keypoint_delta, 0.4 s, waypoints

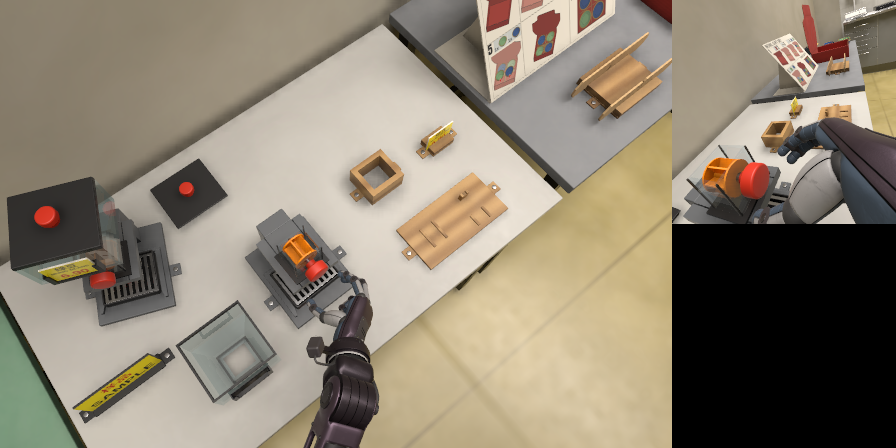R -16 843 217, -56 54 62, 76 5 65, 56, tips 13 5 104, 20 73 105, 5 74 106, -9 34 55, -18 33 50. Base. Camera 1791, 0 93 37, 100 1 0

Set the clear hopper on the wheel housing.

R385501426512502515508493505t501500500i500500500m500500500r500499500l501500499 B500500500
